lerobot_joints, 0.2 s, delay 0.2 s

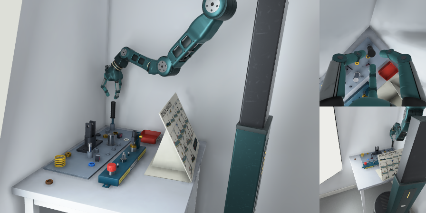R joints 15 35 68 19 -65 131, 639 -140 213, 12 -21 -97, -89 -46 -1, 40, tips 0 -29 152, 25 14 152, -24 14 153. Torso joints 839. Base. Camera -220 1159 563, 39 -88 -25, -90 -42 8
{"j1.pos": 14.7, "j2.pos": 34.5, "j3.pos": 68.2, "j4.pos": 18.9, "j5.pos": -64.6, "j6.pos": 130.8, "grip.pos": 27, "thumb_x.pos": 0.0, "thumb_y.pos": -28.5, "thumb_z.pos": 152.3, "index_x.pos": 24.7, "index_y.pos": 14.3, "index_z.pos": 152.4, "middle_x.pos": -24.4, "middle_y.pos": 14.1, "middle_z.pos": 152.6, "t1.pos": 839.0, "forward.pos": 0.0, "left.pos": 0.0, "turn_left.pos": 0.0}

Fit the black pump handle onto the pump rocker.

{"j1.pos": 14.4, "j2.pos": 34.5, "j3.pos": 65.9, "j4.pos": 17.7, "j5.pos": -61.6, "j6.pos": 132.4, "grip.pos": 27, "thumb_x.pos": 0.0, "thumb_y.pos": -28.5, "thumb_z.pos": 152.3, "index_x.pos": 24.6, "index_y.pos": 13.8, "index_z.pos": 152.3, "middle_x.pos": -24.6, "middle_y.pos": 14.0, "middle_z.pos": 152.5, "t1.pos": 839.0, "forward.pos": -0.2, "left.pos": 0.0, "turn_left.pos": 0.0}
